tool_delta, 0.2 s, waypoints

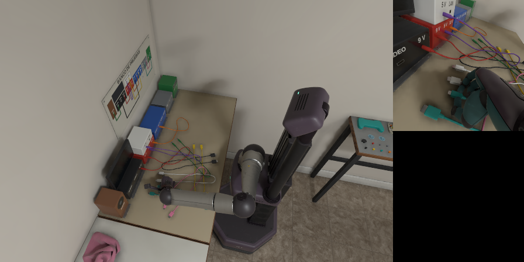R -201 1221 584, -36 93 9, 20 -2 98, 1, tips 18 34 106, 18 58 108, 7 44 64, -10 41 57, -22 41 52. Base. Camera 1220, 0 78 63, 100 0 0

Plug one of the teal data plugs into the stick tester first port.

R514500461500501502499t500506497i501493496m500500500r499500500l500500500 B500500500
